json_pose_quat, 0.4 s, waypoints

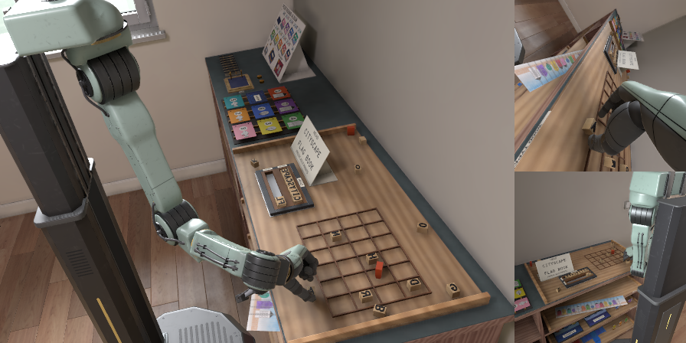R 448 -294 888, 49 -10 -87, 21 98 0, 26, tips 19 25 149, 20 87 150, 8 53 89, -14 49 80. Base. Camera 280 -1024 1802, 9 81 -58, 98 -19 -12
{"arm": {"position": [0.448, -0.294, 0.888], "rotation": [0.258, 0.103, 0.960, -0.026], "gripper": 0.026, "thumb": [0.019, 0.025, 0.149], "index": [0.020, 0.087, 0.150], "middle": [0.008, 0.053, 0.089], "ring": [-0.014, 0.049, 0.080]}, "base": [0.000, 0.000, 0.000]}

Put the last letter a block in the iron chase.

{"arm": {"position": [0.448, -0.294, 0.877], "gripper": 0.017, "thumb": [0.019, 0.031, 0.149], "index": [0.020, 0.080, 0.150], "middle": [0.008, 0.052, 0.089]}}
